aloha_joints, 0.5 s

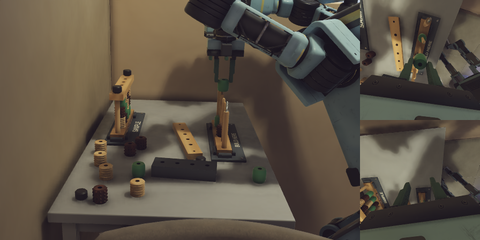R joints 138 3 -100 55 -70 93 -89, 605 -20 221, 0 1 -100, -65 -76 -1, 50. L joints -20 134 65 121 116 -81 18, 415 203 205, 0 0 -100, -75 -66 0, 35. Torso joints 367. Base. Camera -374 1301 504, 63 -71 -31, -74 -67 3
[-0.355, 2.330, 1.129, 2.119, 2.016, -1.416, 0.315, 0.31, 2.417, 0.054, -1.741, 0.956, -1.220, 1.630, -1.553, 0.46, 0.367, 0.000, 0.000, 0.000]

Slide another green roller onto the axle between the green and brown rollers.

[-0.412, 2.334, 1.070, 2.159, 1.928, -1.331, 0.346, 0.21, 2.416, 0.054, -1.741, 0.955, -1.220, 1.630, -1.554, 0.46, 0.367, 0.000, 0.000, 0.000]
